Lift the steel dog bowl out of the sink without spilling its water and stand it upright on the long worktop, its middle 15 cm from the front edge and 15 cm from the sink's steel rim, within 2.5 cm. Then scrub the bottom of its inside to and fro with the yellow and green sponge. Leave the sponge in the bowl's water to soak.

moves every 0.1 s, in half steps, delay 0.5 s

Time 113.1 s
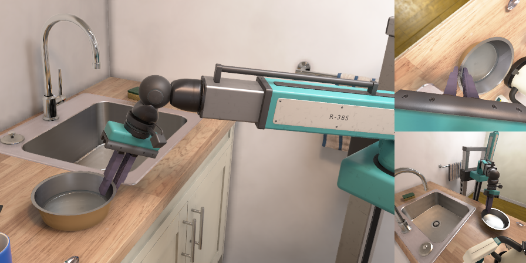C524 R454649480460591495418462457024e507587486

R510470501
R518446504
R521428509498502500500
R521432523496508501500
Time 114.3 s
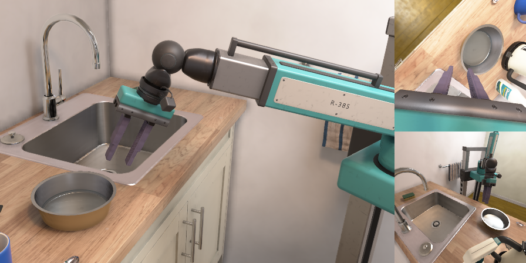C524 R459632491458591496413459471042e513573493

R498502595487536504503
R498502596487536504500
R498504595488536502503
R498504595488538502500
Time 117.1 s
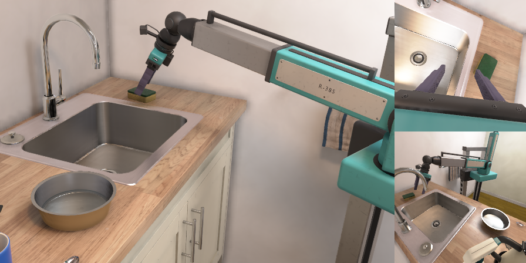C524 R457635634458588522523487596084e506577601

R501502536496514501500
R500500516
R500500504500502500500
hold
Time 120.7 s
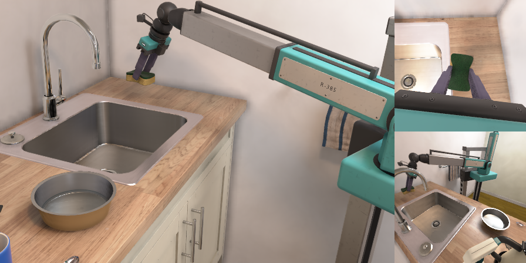C524 R453633657463590524555500584045e497573623

R491498414500490500500
R491498398500488500500
R490498390500488500500
R488498386500488500500
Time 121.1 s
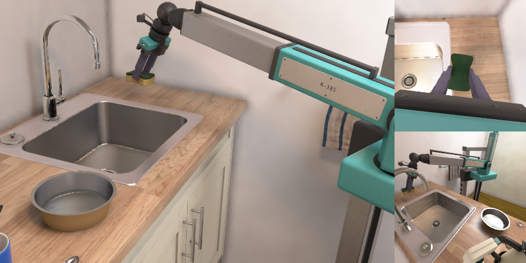C524 R452633655463590523554500584045e497573623

R488498386500488500500
R490498386500488500500
R490500386498486500500
R490500386498486500500
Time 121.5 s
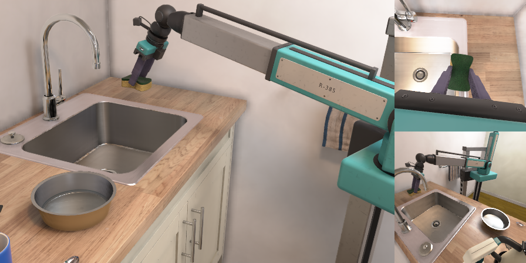C524 R451632636461590521548500588045e498573609

R488498386498488500500
R488498386500488500500
R490498386500486500500
R490498386498486500500
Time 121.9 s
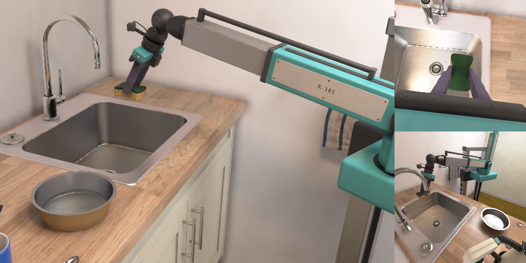C524 R449632611459590518540499592045e498573588

R490498386498488500500
R490498386500488500500
R490498386500486500500
R488498388498486500500
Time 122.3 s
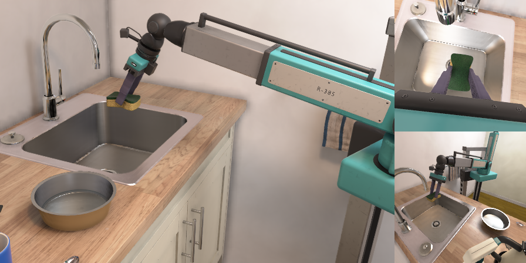C524 R447632587458590514531499595045e498573568

R488498388498488500500
R490498386500488500500
R490498384500486500500
R490498386498486500500
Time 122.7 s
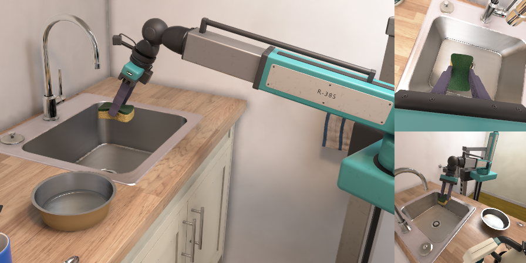C524 R445631562457590510522499598045e498573549

R490500386498486500500
R490500386498488500500
R490498386500488500500
R490498386500486500500
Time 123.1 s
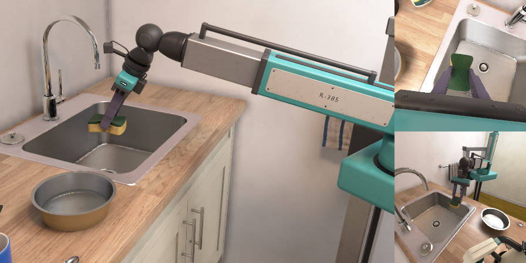C524 R443631537456590506512499599045e498573530

R490498386498486500500
R490498386498488500500
R490498388500488500500
R491498394500488500500
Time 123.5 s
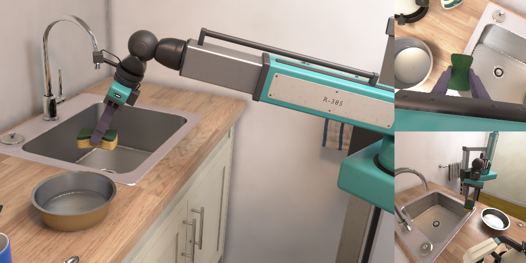C524 R441631513456590502503500600045e496572512

R492498406498488500500
R494500433498492502500
R497500457498494502500
R499500480
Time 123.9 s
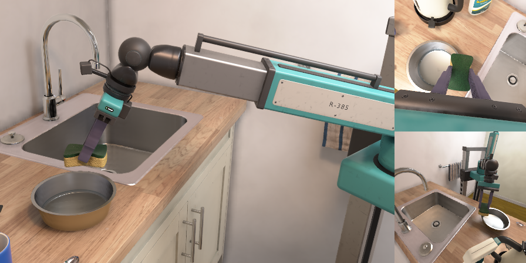C524 R439630488456590498493500600045e494572493

hold
hold
R500498500
hold
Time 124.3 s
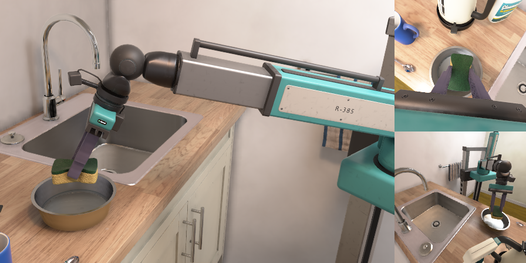C524 R438630470456590494487500599045e493572478

R500500500
hold
R500506500
R500514500
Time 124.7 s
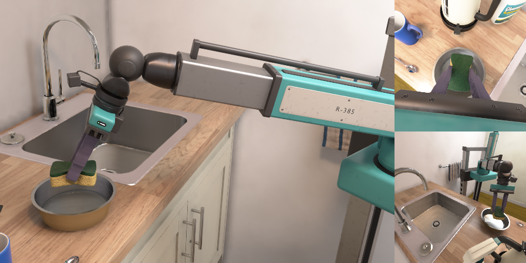C524 R437630469456590493485500599045e493572477

R500532500
R500552502
R500566502
R498570502
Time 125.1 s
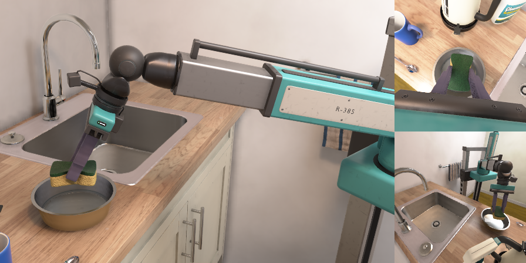C524 R437630469456590493485500599045e493572477

R500558500
R500540500
R500522504
R498510514
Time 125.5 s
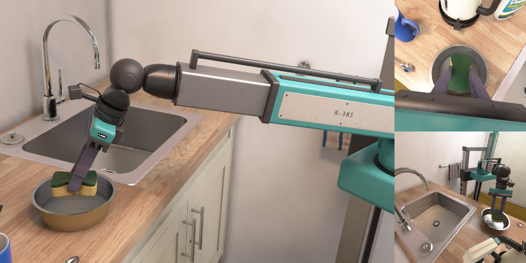C524 R437639469456590493485500599045e493578477

R498506520
R497506522
R498506520
R498506518
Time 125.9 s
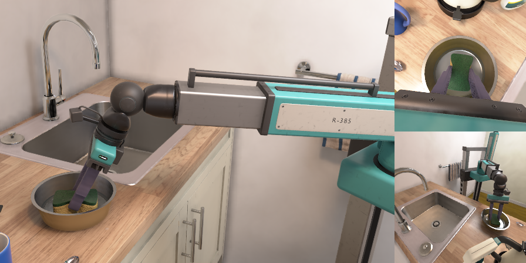C524 R437650469456590493485500599045e493588477

R498506514
hold
hold
hold
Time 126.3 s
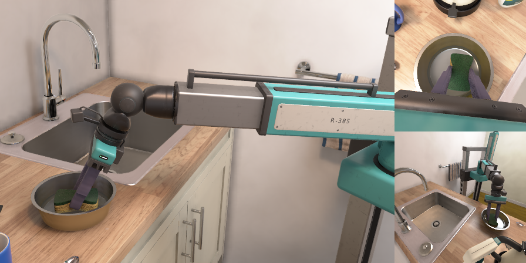C524 R437651473456590493485500599045e492590480

R499500490
R501500476
R504500454
R507500442
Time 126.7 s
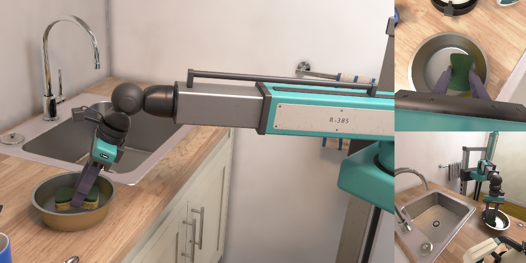C524 R436652475456589493485501599045e492590483

R507502446
R504502464
R501500492
R497500522
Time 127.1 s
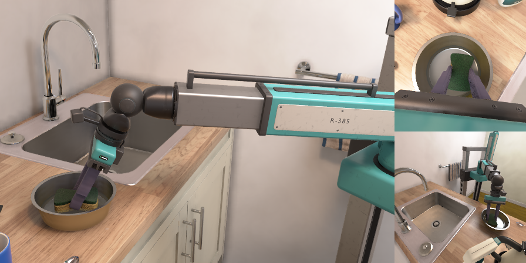C524 R437652472456590493485500599045e492590481

R494502548
R491502559
R492502549
R496502532
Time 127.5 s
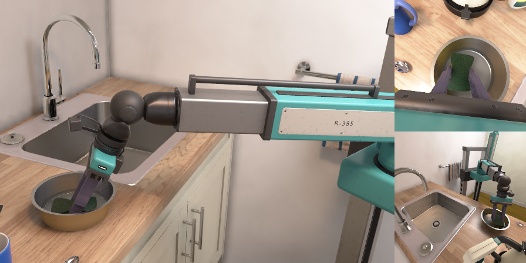C524 R438652463456590494486500599045e493590472

R498500516
hold
hold
hold
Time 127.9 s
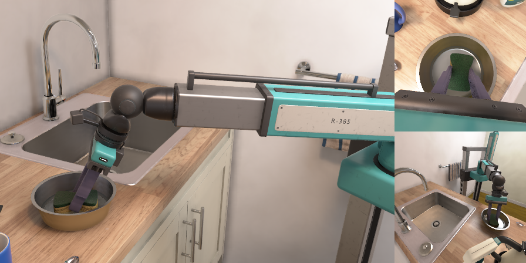C524 R437652472456590493485501599045e492590479

R501502488
R503502476
R505502456
R507502444
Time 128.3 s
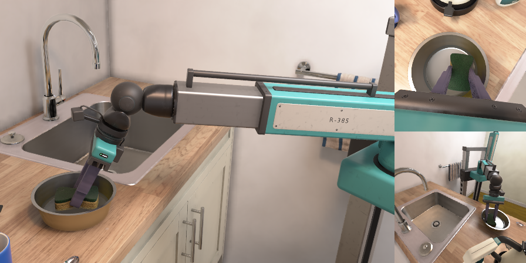C524 R436652475456590493485501599045e492590483

R507500446
R505500462
R499502494
R495502524
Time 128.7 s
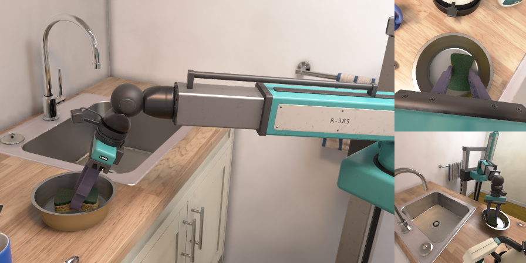C524 R437652472456590493485500599045e492590481

R492500547
R493500558
R494502552
R496502536
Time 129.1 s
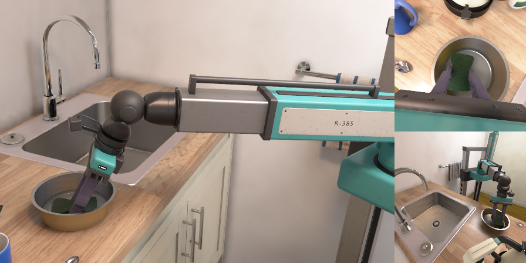C524 R438652463456590494486500599045e494590472

R497502508
R503500478
R506500452
R507502440
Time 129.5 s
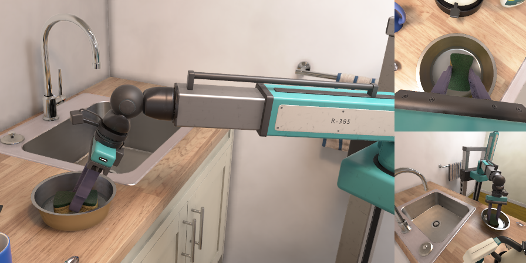C524 R437652472456590493485501599045e492590479

R506502448
R504502464
R501500492
R495500522
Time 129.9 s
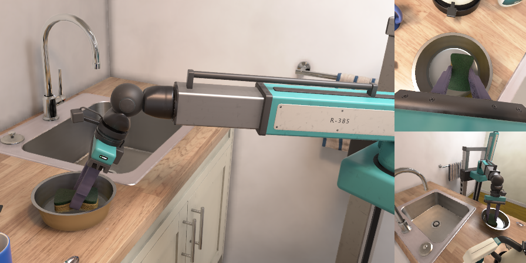C524 R437652472456590493485500599045e492590481

R492502547
R491502559
R494502552
R496500536
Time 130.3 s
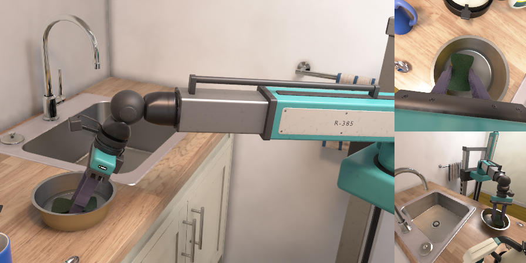C524 R438652463456590494486500599045e494590472

R499500508
R503502478
R506502452
R507502440
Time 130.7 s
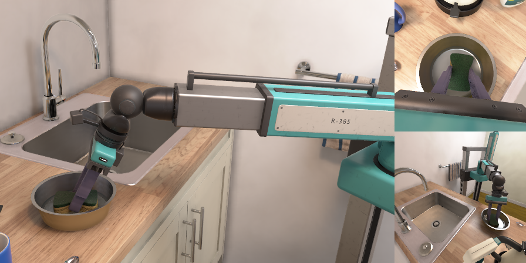C524 R437652472456590493485501599045e492590479

R507500446
R504500464
R499502492
R495502522
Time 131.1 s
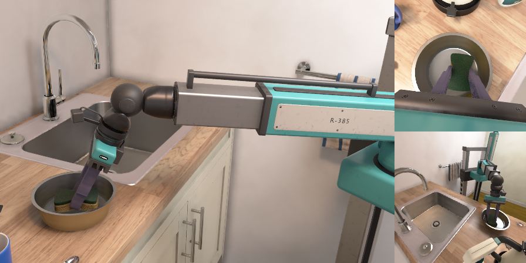C524 R437652472456590493485500599045e492590481

R492500547
R493500560
R494502552
R496502536
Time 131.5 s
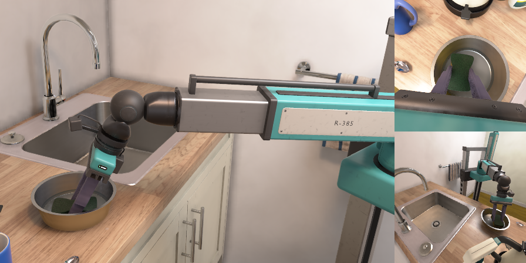C524 R438652463456590494486500599045e494590472

R497502510
R500500484
R504500466
R504502464
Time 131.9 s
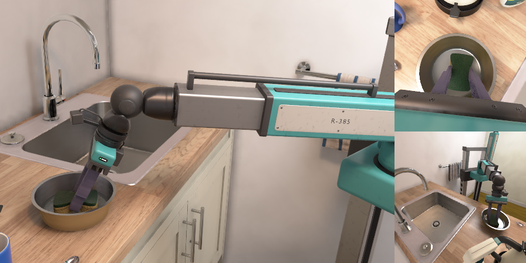C524 R437652472456590493485501599045e492590479

R503502478
hold
hold
hold
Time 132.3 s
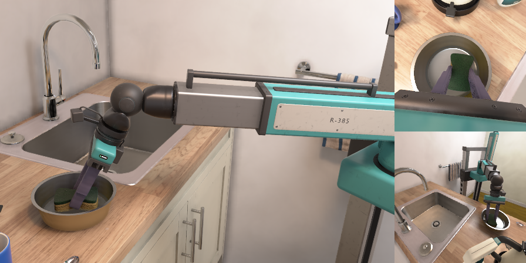C524 R437652473456590493485500599045e492590481

R500500498500500500537
hold
hold
hold
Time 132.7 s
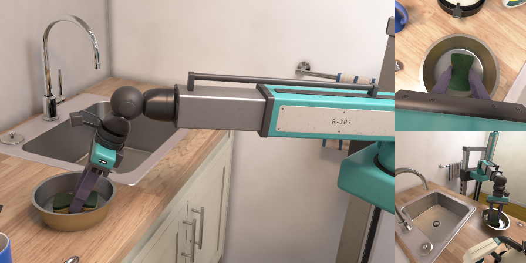C524 R437652469456590493485500599045e493590477

hold
hold
R500500502
hold
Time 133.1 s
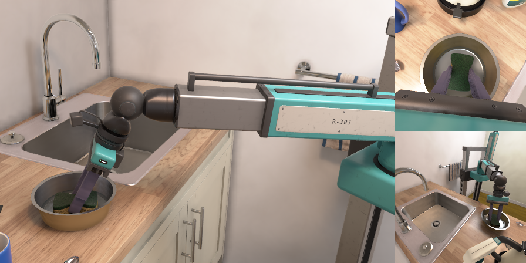C524 R437652469456589494485500599045e493590477

R500494500
R502484500
R506466501
R512444501
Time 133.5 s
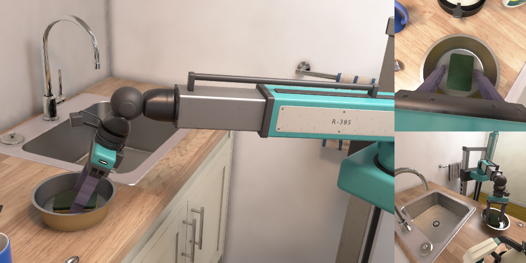C524 R437652469456590493485500599082e493590477

R516424502
R520410502
R518408502
R516416502
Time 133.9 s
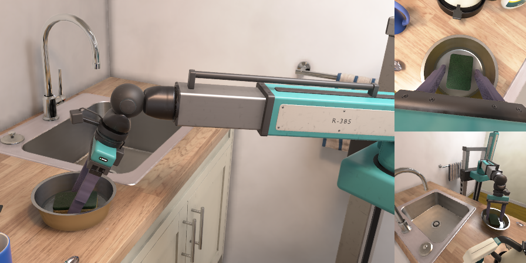C524 R438649469456590493485500599082e493589477

R512436501
R508458501
R504478500
R502492500
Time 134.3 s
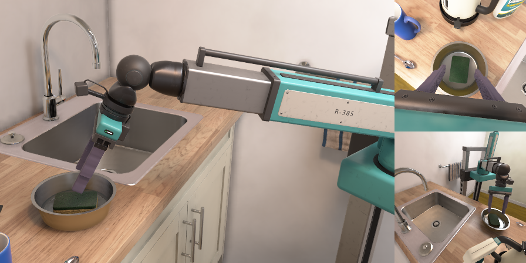C524 R441632470456589493485500599082e496576478

hold
hold
hold
hold
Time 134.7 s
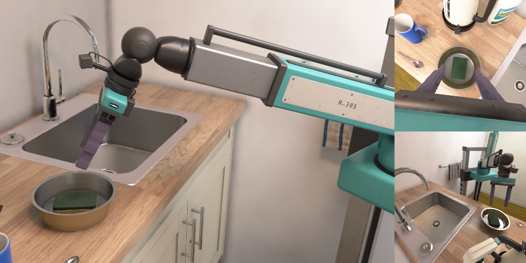C524 R444620470456590493485500599082e498564478

hold
hold
hold
hold
